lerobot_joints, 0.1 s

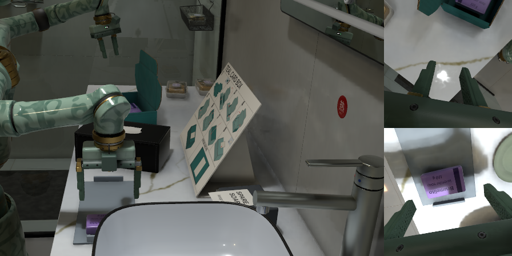R joints 119 109 -92 83 129 -126 -54, 285 -695 99, 0 0 -100, 95 -30 0, 110. L joints 107 43 -70 95 132 -123 10, 582 213 191, 18 -12 -98, -98 -11 -16, 40. Torso joints 198. Base. Camera -17 -1657 658, 43 82 -37, 89 -45 5
{"right_j1.pos": 119.1, "right_j2.pos": 108.9, "right_j3.pos": -91.9, "right_j4.pos": 83.4, "right_j5.pos": 128.7, "right_j6.pos": -125.7, "right_j7.pos": -54.3, "right_grip.pos": 100, "left_j1.pos": 106.9, "left_j2.pos": 43.2, "left_j3.pos": -70.4, "left_j4.pos": 95.1, "left_j5.pos": 131.8, "left_j6.pos": -122.6, "left_j7.pos": 9.8, "left_grip.pos": 36, "t1.pos": 197.6, "forward.pos": 0.0, "left.pos": 0.0, "turn_left.pos": 0.0}

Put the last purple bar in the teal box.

{"right_j1.pos": 119.5, "right_j2.pos": 109.9, "right_j3.pos": -94.9, "right_j4.pos": 84.6, "right_j5.pos": 126.1, "right_j6.pos": -121.5, "right_j7.pos": -56.3, "right_grip.pos": 100, "left_j1.pos": 106.8, "left_j2.pos": 43.1, "left_j3.pos": -70.4, "left_j4.pos": 95.1, "left_j5.pos": 131.8, "left_j6.pos": -122.6, "left_j7.pos": 9.8, "left_grip.pos": 36, "t1.pos": 197.7, "forward.pos": 0.0, "left.pos": 0.0, "turn_left.pos": 0.0}
